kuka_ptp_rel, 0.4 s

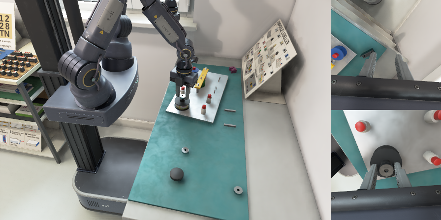R joints -59 59 -41 105 28 39 117, 404 -5 83, 0 0 -100, 93 -36 0, 34. L joints -13 2 -47 121 -21 49 8, 290 401 190, 0 0 -100, -48 87 0, 38. Torso joints 529. Base. Camera 461 -833 714, -12 74 -66, 99 16 0

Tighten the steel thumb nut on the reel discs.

R: PTP_REL {A1 7.44, A2 -4.42, A3 10.81, A4 0.27, A5 -16.23, A6 -3.01, A7 -35.73}
L: PTP_REL {A1 0.02, A2 -0.01, A3 -0.02, A4 0.00, A5 0.01, A6 0.00, A7 -0.05}
